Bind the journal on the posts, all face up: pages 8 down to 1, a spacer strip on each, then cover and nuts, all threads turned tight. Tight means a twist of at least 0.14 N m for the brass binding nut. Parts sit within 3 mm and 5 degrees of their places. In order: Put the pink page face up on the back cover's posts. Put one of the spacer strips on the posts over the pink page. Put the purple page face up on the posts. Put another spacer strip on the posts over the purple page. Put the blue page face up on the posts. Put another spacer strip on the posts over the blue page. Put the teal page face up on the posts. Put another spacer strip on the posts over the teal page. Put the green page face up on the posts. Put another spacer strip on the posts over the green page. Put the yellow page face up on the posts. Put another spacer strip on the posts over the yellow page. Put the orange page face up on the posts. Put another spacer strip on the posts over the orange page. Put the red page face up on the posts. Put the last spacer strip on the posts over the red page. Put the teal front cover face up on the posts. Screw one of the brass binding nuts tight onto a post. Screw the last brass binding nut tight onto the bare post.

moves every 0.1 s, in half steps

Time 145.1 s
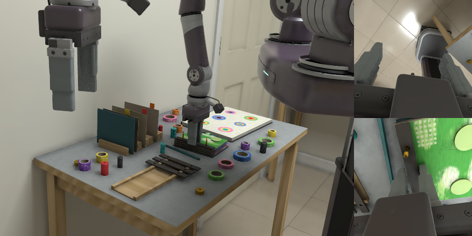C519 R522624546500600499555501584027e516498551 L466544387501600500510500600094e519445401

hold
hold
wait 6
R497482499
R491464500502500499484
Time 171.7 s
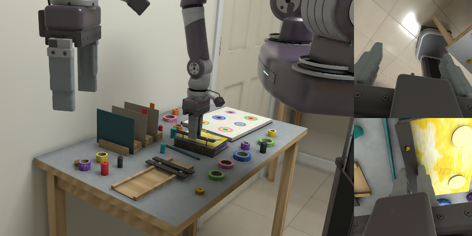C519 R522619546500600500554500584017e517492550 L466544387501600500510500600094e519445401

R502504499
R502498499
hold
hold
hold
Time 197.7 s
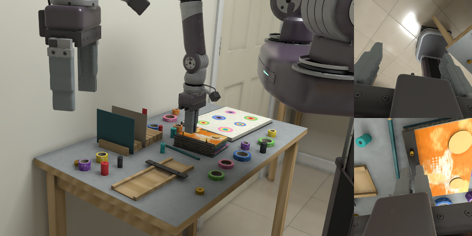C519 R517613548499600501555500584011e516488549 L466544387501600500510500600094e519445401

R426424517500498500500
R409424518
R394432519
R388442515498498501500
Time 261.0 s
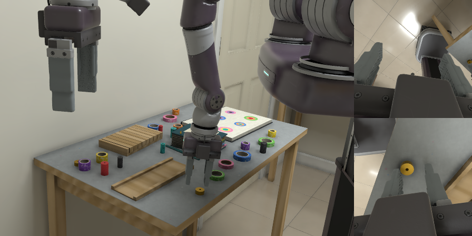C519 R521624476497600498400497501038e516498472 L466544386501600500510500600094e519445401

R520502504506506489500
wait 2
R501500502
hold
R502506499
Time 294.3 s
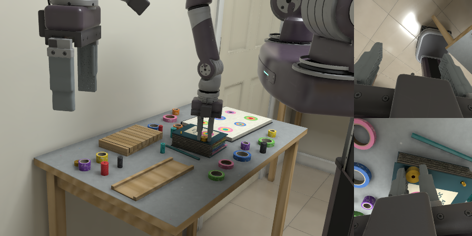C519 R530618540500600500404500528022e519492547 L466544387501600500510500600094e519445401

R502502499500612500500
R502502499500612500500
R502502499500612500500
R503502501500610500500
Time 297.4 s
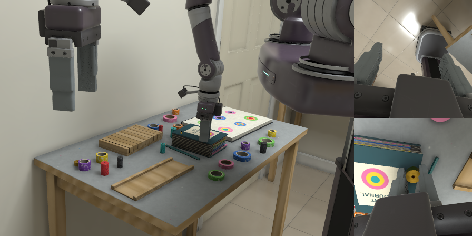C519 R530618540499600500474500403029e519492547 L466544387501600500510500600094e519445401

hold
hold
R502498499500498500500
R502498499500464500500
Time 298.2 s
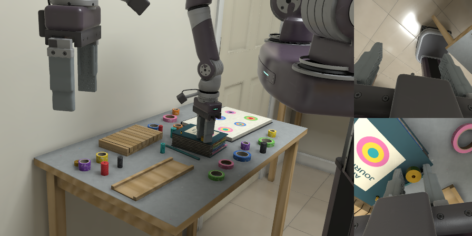C519 R530618540499600500555500416033e519493547 L466544387501600500510500600094e519445401

R502498499500386500500
R502498499500386500500
R502498499500386500500
R503500501500386500500
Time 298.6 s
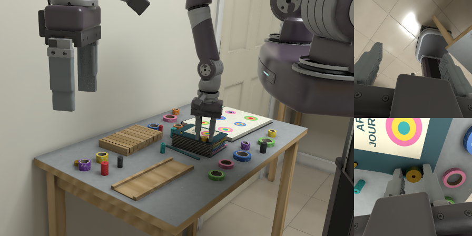C519 R530618540500600500599500488033e519492546 L466544387501600500510500600094e519445401

R501500502500386500500
R502498499500386500500
R502498499498386501500
R502498499498388501500
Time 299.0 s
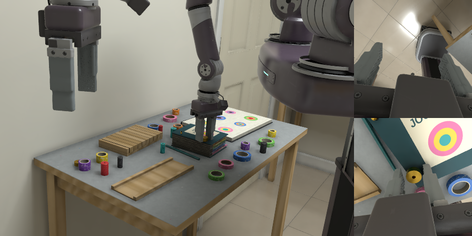C519 R530618540499600500574501568033e520492547 L466544387501600500510500600094e519445401

R502498499500386500500
R502500499501386502500
R502500499500386500500
R502498499500386500500
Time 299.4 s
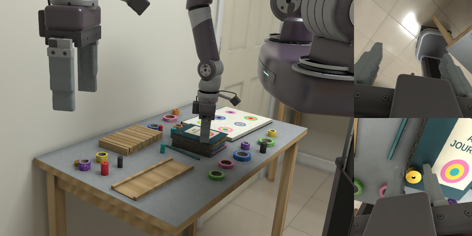C519 R530618540500600500496500600033e520492546 L466544387501600500510500600094e519445401

R500498500500388500500
R500498500501422502500
R502498499501468502480
R503498501500492500500
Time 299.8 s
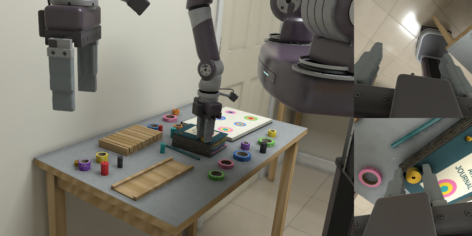C519 R530618539499600500452500588022e520492546 L466544387501600500510500600094e519445401

hold
hold
R502500499500504500500
R502500499500534500500
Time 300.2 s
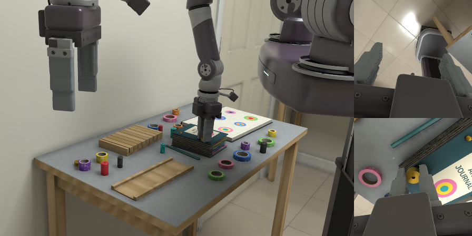C519 R530618540499600500452500588022e520492546 L466544387501600500510500600094e519445401

R502502499500578500500
R502504499500606500500
R502506499500612500500
R502506499500612500500
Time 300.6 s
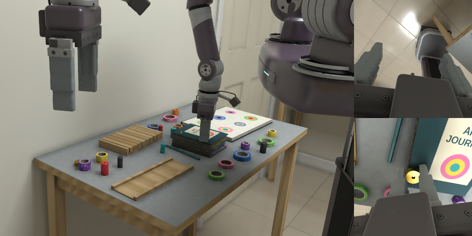C519 R530618540499600500530500595022e520492546 L466544387501600500510500600094e519445401

R502506499499612498500
R502506499499612498500
R502506499500612500500e494510505 Le500500500
R502506499500612500500
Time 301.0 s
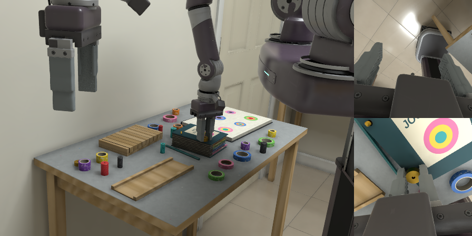C519 R530618540500600500591500541022e519492546 L466544387501600500510500600094e519445401

R502506499500610500500
R501506497500578500500
R499506498500534500500
hold
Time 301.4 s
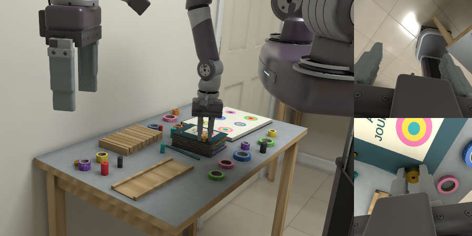C519 R530618540500600500600500496022e519493546 L466544387501600500510500600094e519445401

hold
R500506500499516503500
R500506500499530503500
R500506500500536500500
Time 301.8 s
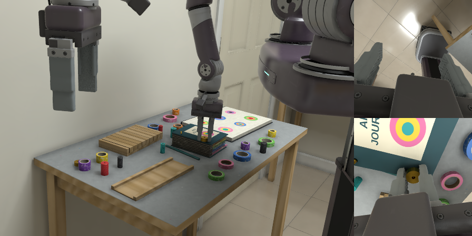C519 R530618540500600500598500481022e519493547 L466544386501600500510500600094e519445401

R500506500500536500500
R500506500500536500500
R500506500500536500500
R500506500500538500500
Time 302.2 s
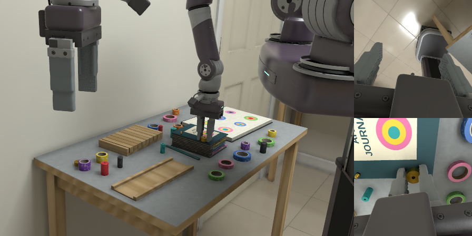C519 R530618540500600500589500455022e519493547 L466544386501600500510500600094e519445401

R500506500500538500500
R500506500500538500500
R500506500500536500500
R500506500500528500500
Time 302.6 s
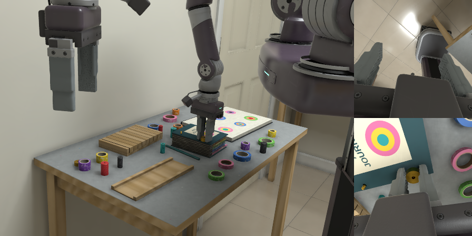C519 R530618540500600500575500434022e519493547 L466544386501600500510500600094e519445401

R500506500500518500500
R500500500500500500500
hold
R503500501
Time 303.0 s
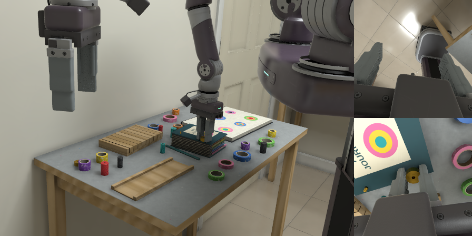C519 R530618540500600500573500432022e519492546 L465544387501600500510500600094e519446401

hold
hold
R502500499500498500513
hold
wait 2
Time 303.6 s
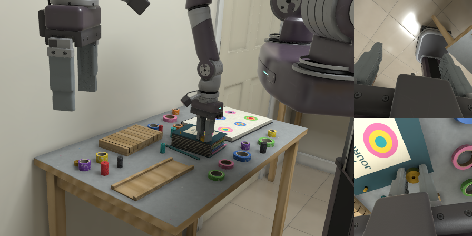C519 R530618540500600500574500432022e519492547 L466544387501600500510500600094e519445401

hold
hold
R503498501
R503490501
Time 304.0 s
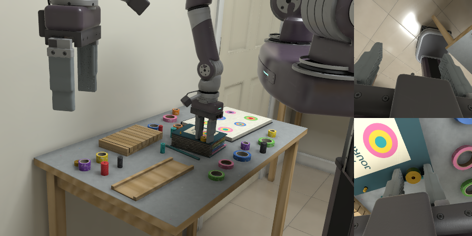C519 R530618540500600500574500433035e520493547 L466544387501600500510500600094e519445401

R502480499
R502476499
R502474499
R503482501
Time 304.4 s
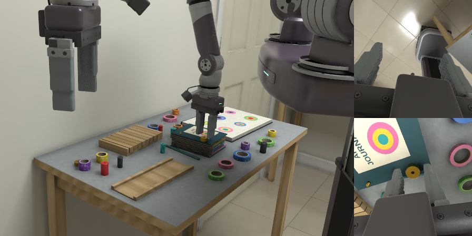C519 R530614540500600500574500433035e520488546 L466544387501600500510500600094e519445401

hold
R500498500
hold
hold
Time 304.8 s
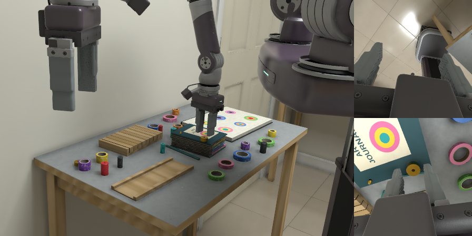C519 R530613540500600500574500433035e521487546 L466544387501600500510500600094e519445401

B501503507
B502508522
B504515540
B505520553
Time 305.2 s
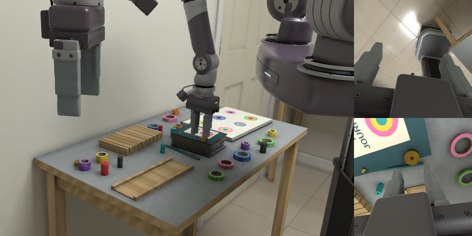C519 R524613533500600499578500438035e514487538 L470544377501600500503500600094e522445393

B505522557
R503498496 B505522556
B504517545
B502511530
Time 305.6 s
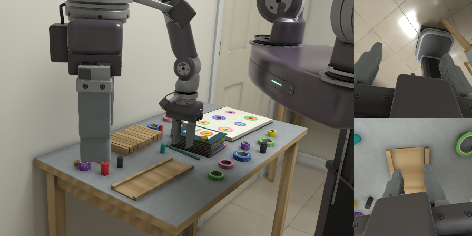C519 R510613511500600500587500451035e500487516 L482545347501600501487499599094e531445374

hold
hold
hold
hold
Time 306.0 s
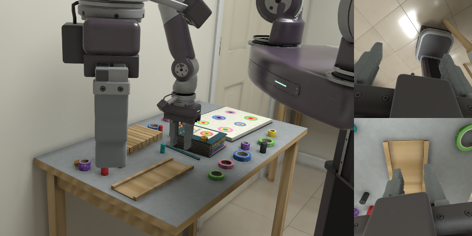C519 R509613510500600500588500453035e499487514 L484544346500600500485500599094e533445372

hold
hold
hold
hold
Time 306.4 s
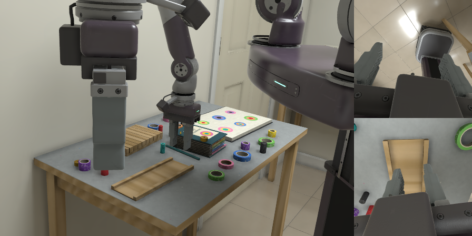C519 R509613510500600500588500453035e499487514 L484544345501600500485500599094e533445372

hold
hold
R489494501500492500503
R471490500500482500500
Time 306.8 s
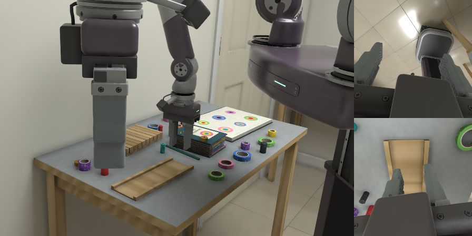C519 R508612510500600500589500455038e498486513 L484544346501600500485500599094e533445372

R443490500500470500500
R415492502500460500500
R394494501500454500500
R381498501498452501500
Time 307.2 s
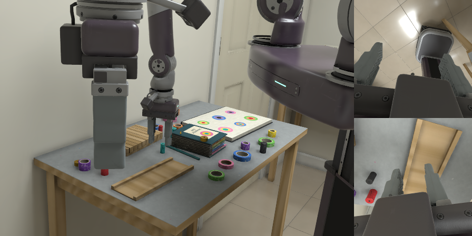C519 R494611510500600500597500477038e495484509 L484544346500600500485500599094e533445372

R374504500498450501500
R374508500500450500500
R379514497499452503500
R386518496499452503500
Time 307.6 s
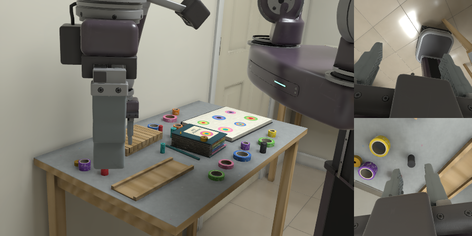C519 R463613510501600500598499519038e490491505 L484544346500600500485500599094e533445372

R396522496499454503500
R407526495499456503500
R422530495499458503500
R438530496499462503500
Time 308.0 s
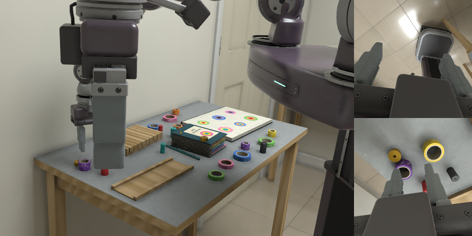C519 R442619508501600500586499551038e486508502 L484544346500600500485500599094e533445372

R459526497499470503500
R477520498499478503500
R491512500501488502500
hold
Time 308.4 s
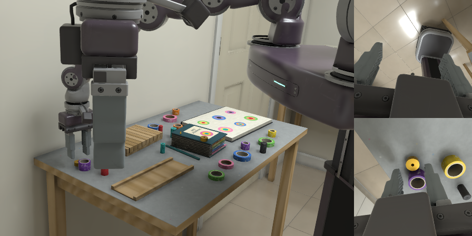C519 R435623508501600500576499565038e486518501 L484544346501600500485500599094e533445372

hold
hold
R501502502
R500506504498502501500
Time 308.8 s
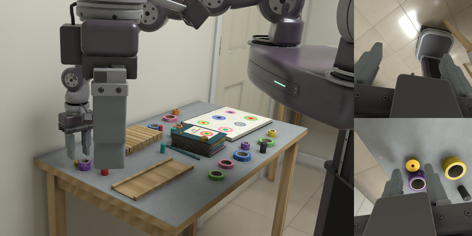C519 R435624508500600500576500565038e486519501 L484544346501600500485500599094e533445372

R500512504
R500518504
R499520503501500502500
R503520501
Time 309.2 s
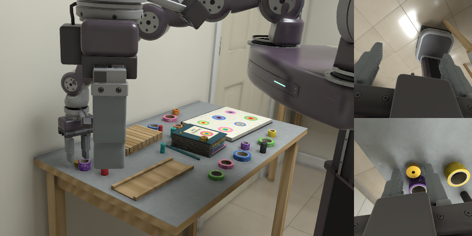C519 R435627509500600500576500565038e487524502 L484544346501600500485500599094e533445372

R503516501
R503512501
hold
hold
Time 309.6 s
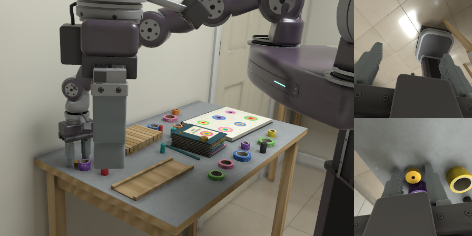C519 R435630509500600500576500565038e488528502 L484544346501600500485500599094e533445372

R502498499500500500462
hold
hold
hold
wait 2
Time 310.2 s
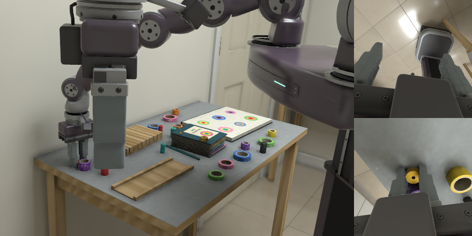C519 R435631509500600500576500565022e488529502 L484544346501600500485500599094e533445372

R503482501
R505466502500496500500
R511458506500484500500
R521454512500472500500
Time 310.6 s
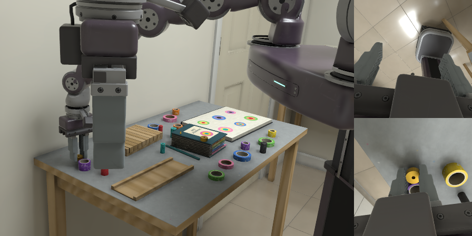C519 R435625509499600500573501569022e486520502 L484544346501600500485500599094e533445372

R538456524500456500500
R554460534499444498500
R565462540499438498500
R570462546500436500500
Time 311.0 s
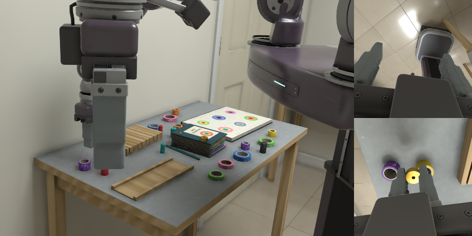C519 R446616516499600499541501591022e487503508 L484544346501600500485500599094e533445372

R575464547500436500500
R578466548501436497500
R578470548501436497500
R578472548501436497500
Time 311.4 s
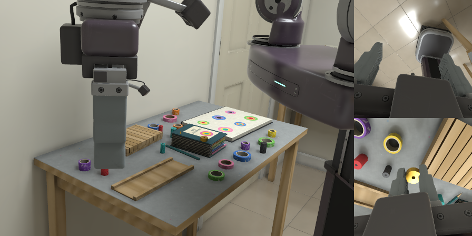C519 R462609527499600500494500600022e493490516 L484544346501600500485500599094e533445372

R579476545499436498500
R579478545499436498500
R575480542502436499500
R572484541502434499500
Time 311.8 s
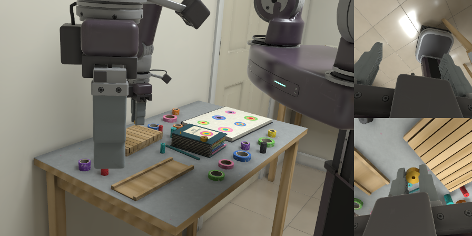C519 R478605536500600500448500585022e500482525 L484544346501600500485500599094e533445372

R571488539499434498500
R569490538499434498500
R567494535500434500500
R563498530500436500500
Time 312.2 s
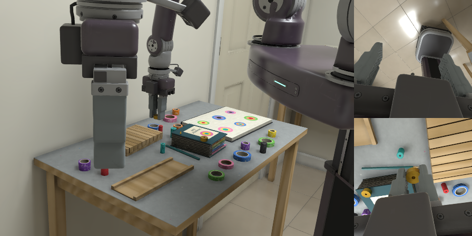C519 R493603545500600499414501550022e508479533 L484544346501600500485500599094e533445372

R560500529500434500500
R556504525500434500500
R550508523500436500500
R544512519500436500500
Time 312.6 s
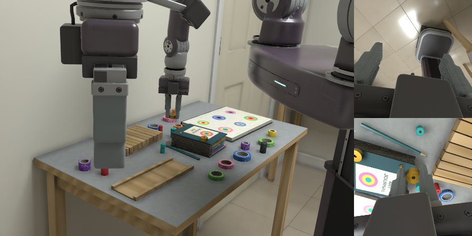C519 R504604550500600500400500503022e515479540 L484544346501600500485500599094e533445372

R535514512500442500500
R526516508500450500500
R516512506501464502500
R508506503501478502500
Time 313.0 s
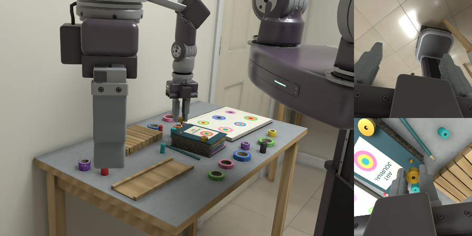C519 R510608553501600500406501466022e517482544 L484544346501600500485500599094e533445372

R503500501500490500500
R502498499
hold
hold
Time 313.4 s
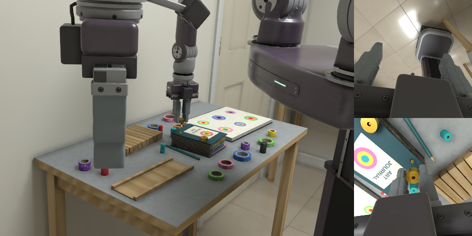C519 R510608553501600500408501462022e517482544 L484544346501600500485500599094e533445372

R502506499501500502500e494506507 Le500500500
R502512499501498502500e493512510
R504518500
R504520500501498502500
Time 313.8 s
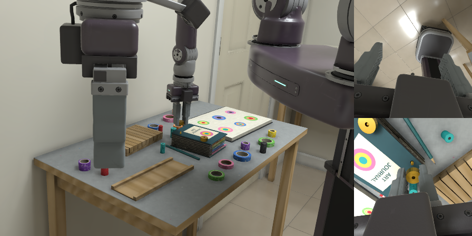C519 R510611553500600500408500461022e517484546 L484544346501600500485500599094e533445372

R504516498
R502510499
hold
hold
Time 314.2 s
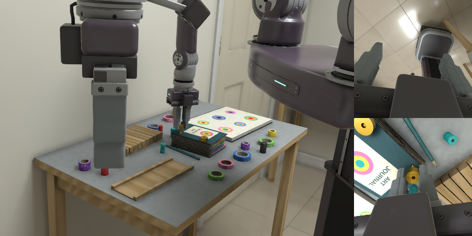C519 R511614553499600500408500460022e516487546 L484544346501600500485500599094e533445372

hold
R502500499
R504504500
R504506500
R502506499500498500500
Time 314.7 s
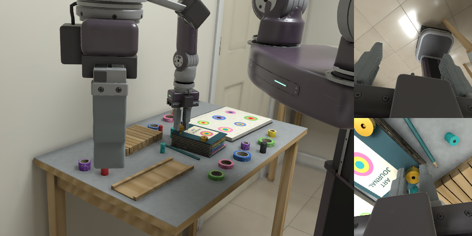C519 R511615553499600500408500460022e517488547 L484544346501600500485500599094e533445372

R502506499
R502506499500500500500
R502504499
R502502499
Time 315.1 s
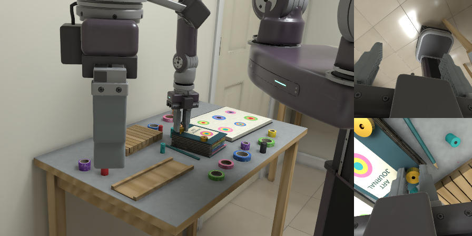C519 R511616553500600500408500460022e516490547 L484544346501600500485500599094e533445372

hold
hold
R502504499500548500500
R502504499500596500500e493504508 Le502500499
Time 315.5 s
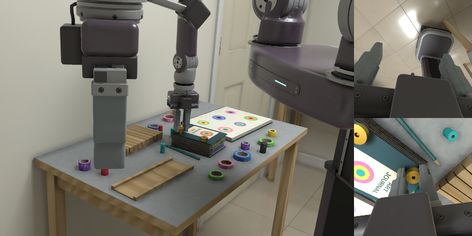C519 R511616553500600500404500473022e516490547 L484544346501600500485500599094e532445372

R502504499500614500500
R502506499500616500500e494506507 Le500500500
R502506499500616500500e494506507
R500506500498618501500e497506508
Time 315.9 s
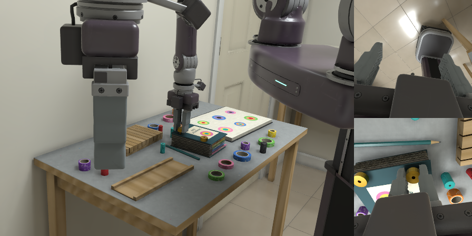C519 R511616553500600501423500564022e515490548 L484544345500600500485500599094e532445372

R500506500498616501500e497506504
R500506500500616500500e497506504
R500506500500614500500e500506504
R500506500500608500500
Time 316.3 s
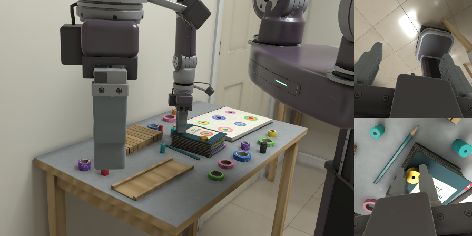C519 R511616553501600500497500600022e515490548 L484545345501600500485500599094e532445372

R500506500501610502500
R500506500501614502500
R501506502500616500500
R499506503500616500500
